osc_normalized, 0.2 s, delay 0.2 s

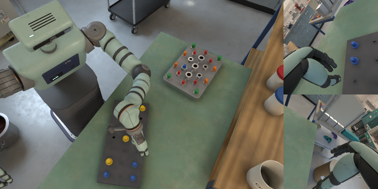R 508 -325 334, 0 0 -100, 98 -21 0, 81, tips 13 -10 103, 18 89 104, 3 90 105. L 680 25 91, -1 1 -100, -99 11 1, 17, tips 13 -25 104, 20 -54 106, 6 -54 105. Base. Camera 845 -125 908, -37 35 -86, 68 74 1

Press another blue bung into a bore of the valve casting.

[0.000, 0.000, 0.000, 0.000, 0.000, 0.000, -1.00, 0.000, 0.000, 0.000, 0.000, 0.000, 0.000, 0.000, 0.000, 0.000, 0.023, -0.064, -0.068, -0.010, 0.006, -0.042, 0.57, 0.000, 0.000, 0.000, 0.000, 0.000, 0.000, 0.000, 0.000, 0.000, 0.000, 0.000, 0.000]
